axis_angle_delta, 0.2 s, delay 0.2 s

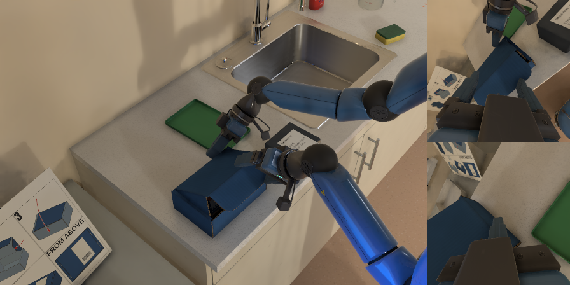R 678 -56 73, 35 62 -70, 53 -75 -40, 0. L 511 22 170, 72 -18 -67, -68 -35 -64, 85. Base. Camera 189 737 1049, 37 -60 -71, -87 -49 -3

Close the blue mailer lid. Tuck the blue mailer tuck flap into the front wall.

right position: -0.3 0.2 -0.3; rotation: 0.13 0.87 0.48 0.6
left position: 2.5 -0.6 -3.0; rotation: 0.31 0.94 0.12 2.4; gripper: 8.5
base: 0.0 0.0 0.0
